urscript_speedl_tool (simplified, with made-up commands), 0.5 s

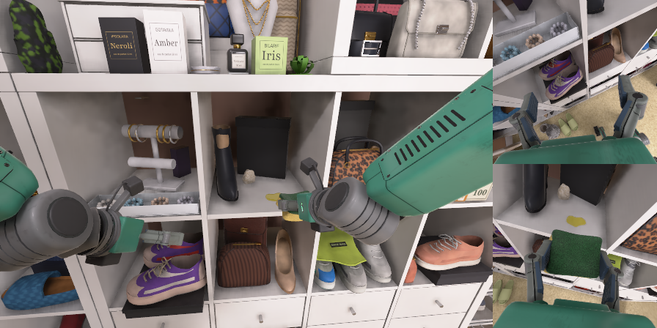R 127 265 441, -15 47 87, 99 0 17, 71. L -200 290 356, 16 65 75, 98 0 -21, 116. Base. Head 2 20. Camera 580, 0 35 94, 100 0 0

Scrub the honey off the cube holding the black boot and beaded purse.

right: speedl(in_tool([0.001, 0.001, 0.005, 0.00, 0.00, 0.00]), a=5)
right: rq_move(101)
left: speedl(in_tool([0.000, 0.000, 0.000, 0.00, 0.00, 0.00]), a=5)
left: rq_move(0)
set_base([0.000, 0.000, 0.000])
set_head([0.00, 0.00])
